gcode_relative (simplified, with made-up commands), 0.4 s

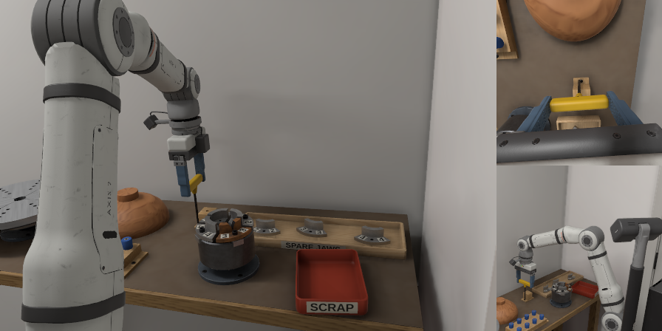R 569 102 110, -1 -1 -100, 100 7 -1, 82. Camera -198 -310 438, 89 32 -32, 31 -95 -8

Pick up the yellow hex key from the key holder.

G91 G1 X-0.2 Y0.4 Z3.9 A0.0 B0.0 C0.0 S71.4
